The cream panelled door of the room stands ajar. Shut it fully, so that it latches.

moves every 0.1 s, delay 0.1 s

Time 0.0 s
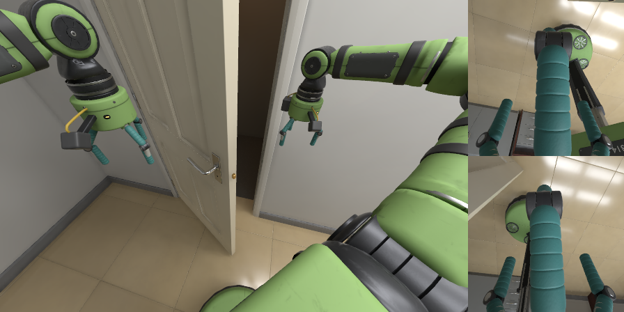C543 R550581358500600500585500552102e594516305 L440563319500600500585500552102e409518257

hold
R502507500502500499500
R505518501505499497500
R508534500509497496500
R510547500513494494500
R510559498515492494500
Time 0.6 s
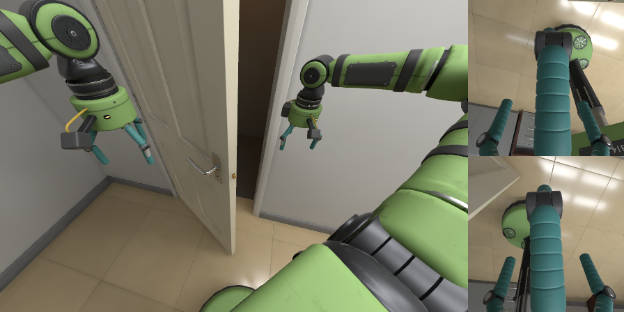C543 R551587358503600506584494554102e596518304 L440563319500600500585500552102e409518257

R508567496517491495500e511516497
R505571493517490497500
R501573490516489498500
R495572487515488500500
R488571484514488502500
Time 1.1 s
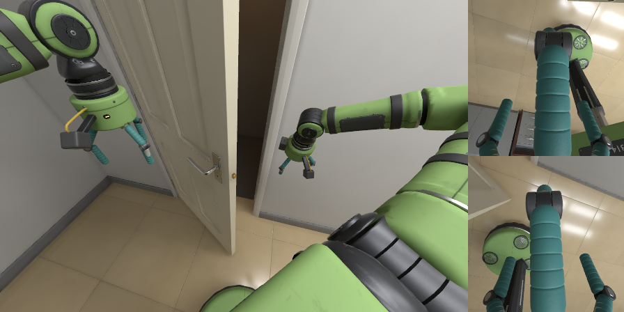C543 R554613356507596528576477560102e600525304 L440562319500600500585500552102e409518257

R479568481514488504500
R471564479515488505500
R462558475517489506500
R455551472518490507500
R448541468520493509500
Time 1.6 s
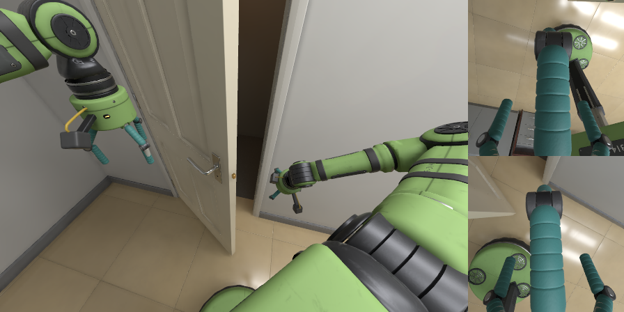C543 R545639348496589546568469567102e604547307 L440562318500600500585500552102e409518257

R443531465521496510500
R440520462522499511500
R438509461521501511500
R437498461521504511500
R435489463520506511500
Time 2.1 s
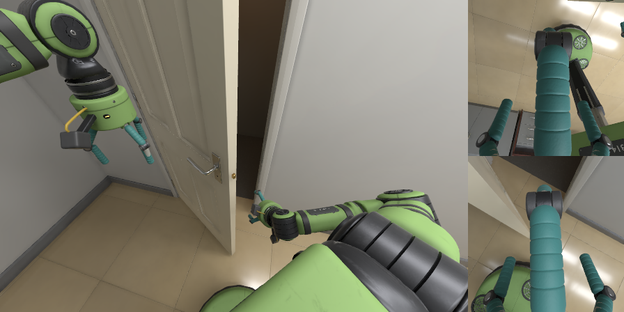C543 R523650333483572568570461560102e601587298 L440562319500600500585500552102e409518257

R434480468519508511500
R434473475518509511500e434566462
R434466485517510510500e426555471
R434462493516511510500e420545479
R435459500515512508500e415536486
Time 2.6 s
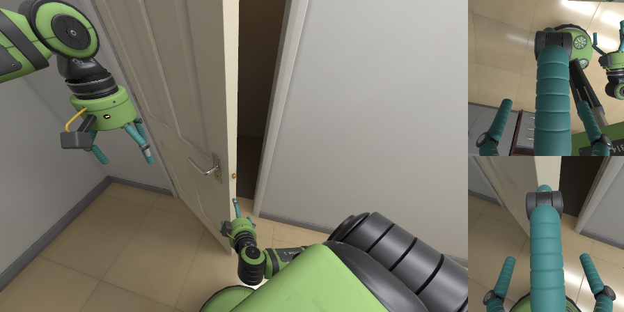C543 R498642323482550585581459541102e580617281 L440562319500600500585500552102e409518258

R436457505514512507500
R438455510513513506500e411518488
R441454514513514505500e411509487
R445453520511515504500e412499499
R449452526510516503500e414489511
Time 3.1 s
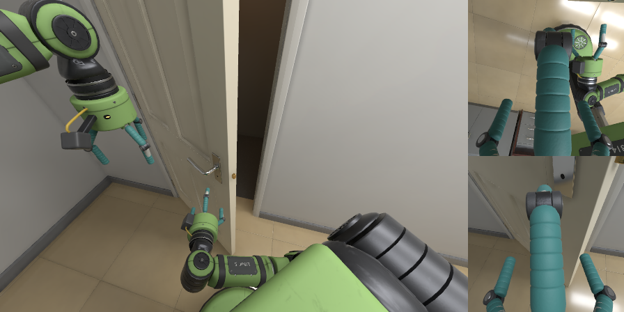C543 R473625325495532595590461518102e546628275 L440563319500600500585500552102e409518257

R456455532508517502500e421481519
R465461537506517501500e432476524
R475470536504516500500e447473528
R484478533502513500500e461475528
R491486524501509500500
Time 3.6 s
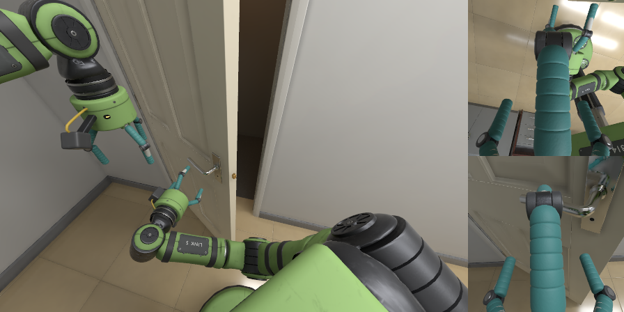C543 R458609338517523596592462493102e516622281 L440563319500600500585500552102e409518257

R496492514
R498497506
hold
hold
R500500501500500500468
R501501505500503500500
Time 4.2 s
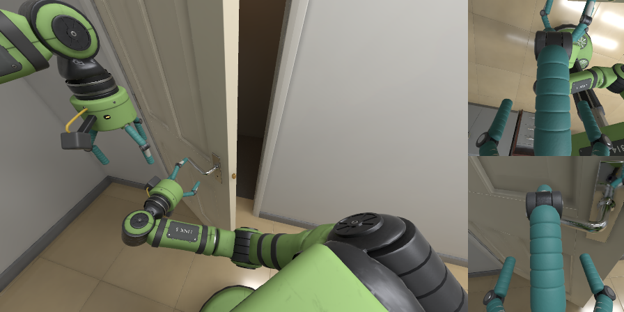C543 R456607343523522595592462487102e509617286 L440563319500600500585500552102e409518257

R502502511499505499500
R505504523498509499500
R507506532498510498500
R509507535498509499500
R509507531
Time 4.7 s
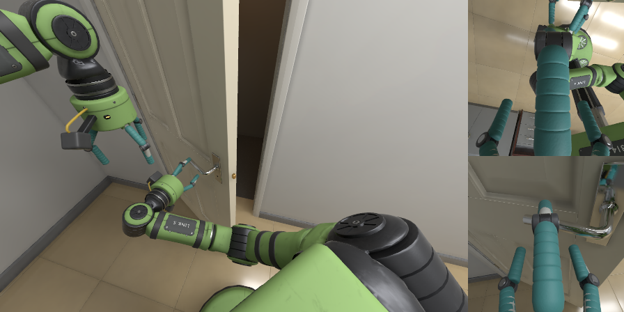C543 R457608348530523593590461481070e506615288 L440563319500600500585500552102e409518258

R508506523
R507504516500500500500
R505502509
R502501505
hold
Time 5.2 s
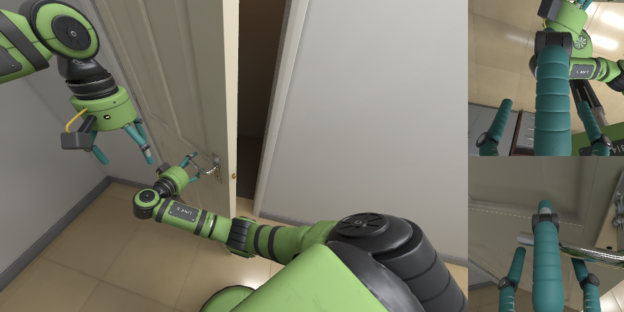C543 R460610357534524591589460477070e506613291 L440563319500600500585500552102e409518257

R500500501500500500460
R500500500500500500460
R500500500500500500460
R500500500500500500460
R501498500501500500472
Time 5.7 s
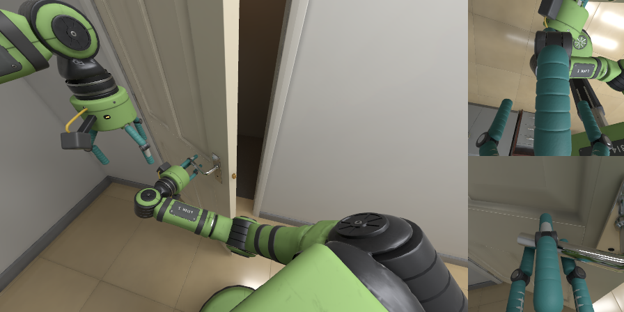C543 R460610358534524591589460478029e507613291 L440563318500600500585500552102e409518257

R501498499
R502498500
R506500504500500500500
R512502509499498498500
R522505518496496495500e518510501
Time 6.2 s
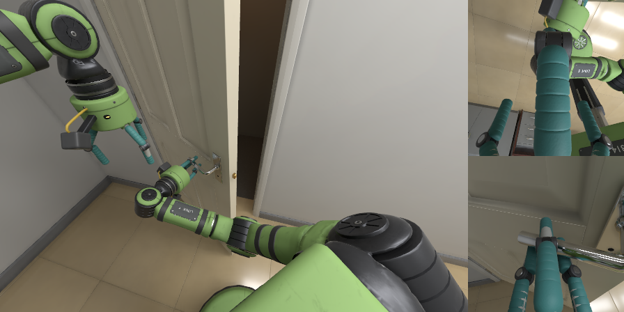C543 R460610358533525591588458479027e507613292 L440563318500600500585500552102e409518257

R531508527494495492500
R541513536491493489500
R548518544489492486500
R551523549488491483500
R552524551487490481500
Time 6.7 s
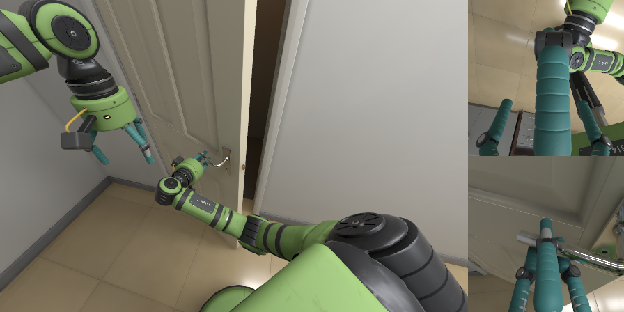C543 R470611369527529592585448492024e517617296 L440562319500600500585500552102e409518258

R552524552487490481500
R551523552487490481500
R550523552487490480500e542489526
R549523553487490479500
R549522554488490478500
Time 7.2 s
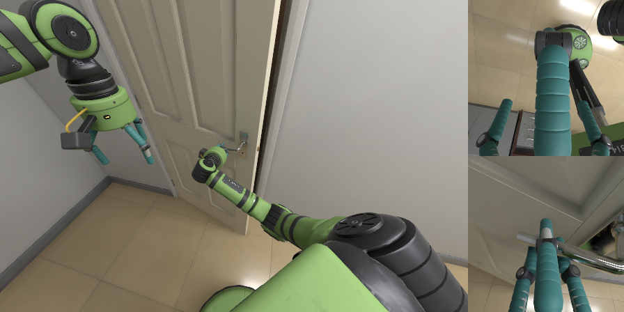C543 R488617389520537591569429513024e535616305 L440563319500600500585500552102e409518258

R548521556489490478500
R546519554490491480500
R542517551492492482500
R535514545494493486500
R529511539496495491500
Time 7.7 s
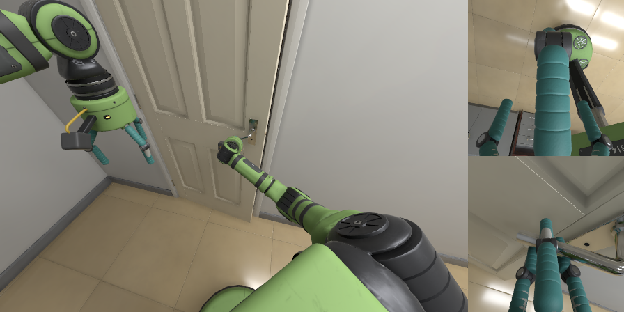C543 R503621411516542589546417531024e547609315 L440563319500600500585500552102e409518258

R524509532497496495500
R520508526498497496500
R518508521498498497500
R516508517498499497500
R515508513498500497500
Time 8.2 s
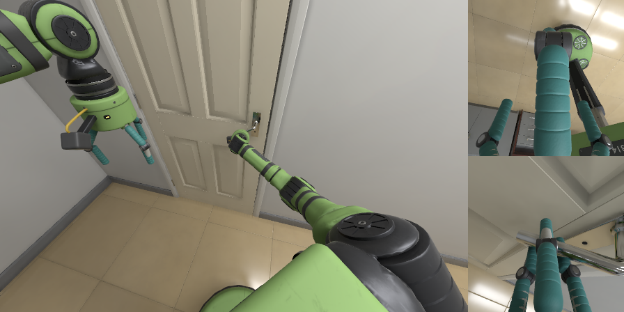C543 R509622424510543590539415536024e549603320 L440563319500600500585500552102e409518258

R514508510498500497500
R513508508
hold
hold
hold
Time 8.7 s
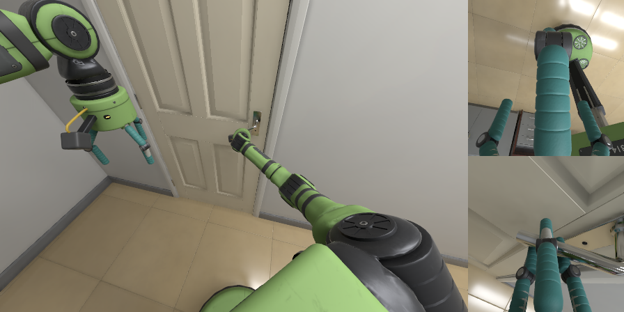C543 R510622428509542590538415536024e549602322 L440562319500600501585500552102e410518259

R513508508
hold
R511506508499501501500
R507502509500501509500
R503498509502501516500
R500495508503501521500
R500494508504501523500
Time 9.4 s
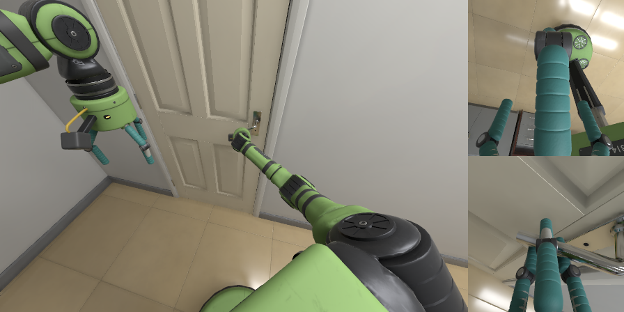C543 R509621428505541591545418534024e549603322 L440562319500600501585500552102e409518259

R500493508504501524500
R500492508504501524500
R501492508504500525500
R501492507504500525500
R500491504504501525500
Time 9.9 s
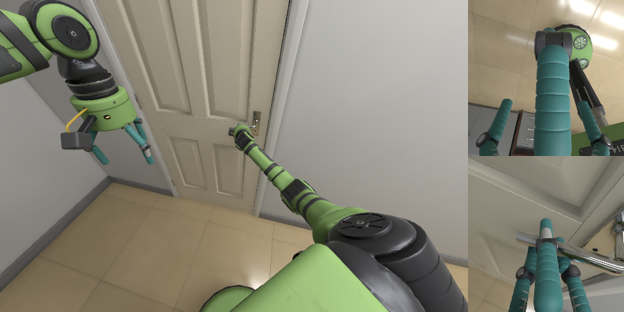C543 R505615429493533594570435528024e550605319 L440562319500600501585500552102e409518259

R500493501503501523500
R500496498502501519500
R500500496501502513500
R499501493
R499500493501502510500
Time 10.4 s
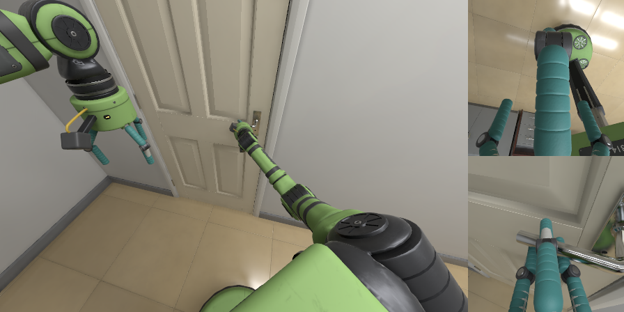C543 R504610427486526595583451525024e550608315 L440563318500600500585500552102e409518257

hold
R499500494
hold
hold
R500500499502500509540
R502500503502499509540
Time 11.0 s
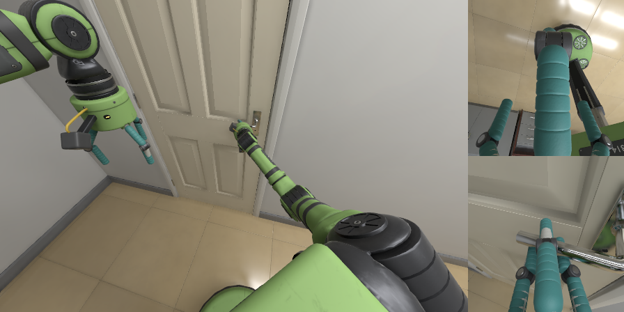C543 R504610426487527596584452525024e549608314 L440563318500600500585500552102e409518257

R503500505502499507540
R503501504501499504527
R502499494
R503496480
R505491463e523513480
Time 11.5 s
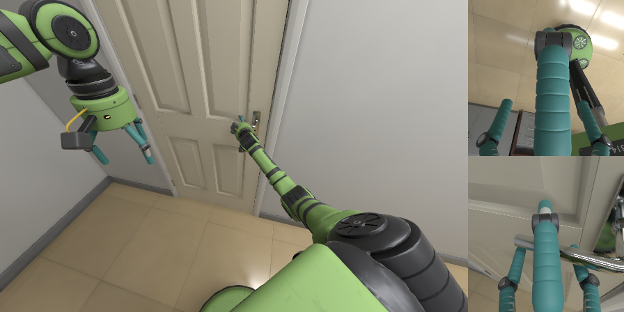C543 R505610428484524596587458525070e549609314 L440563318500600500585500552102e409518257

R506488450500500500530
R505488442
R502489440
R500492446
R499494456
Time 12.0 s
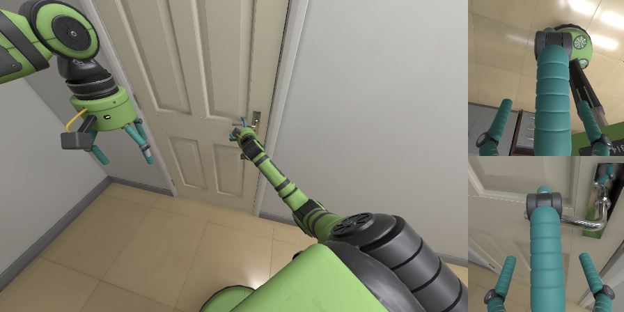C543 R506606410484524596587459525100e559615305 L440563319500600500585500552102e408518258

R499496471
hold
hold
hold
hold
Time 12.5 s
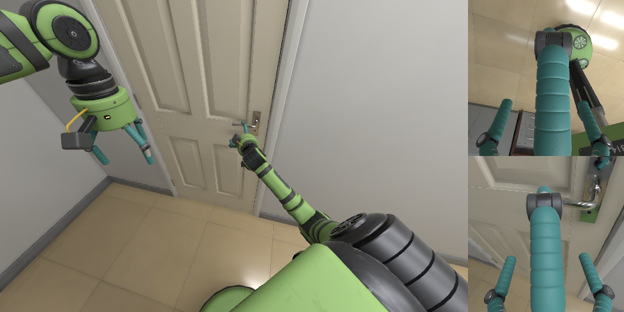C543 R507604398484524596587459525100e562618298 L440563319500600500585500552102e409518258

hold
R500500500
hold
hold
hold
